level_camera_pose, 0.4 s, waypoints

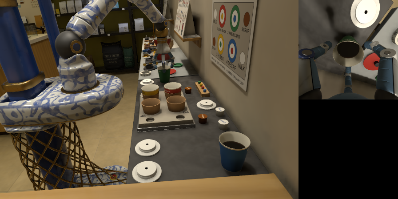R 55 362 1190, 0 100 -1, 5 1 100, 91, tips 0 -53 147, 46 26 147, -47 27 147. Base. Camera 453, -4 43 90, 100 9 0
R514590548500600499505501600091t500500500i500500500m500500500 B500500500

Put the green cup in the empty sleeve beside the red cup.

R514591547500600499505501600081t500505500i496498500m504498500
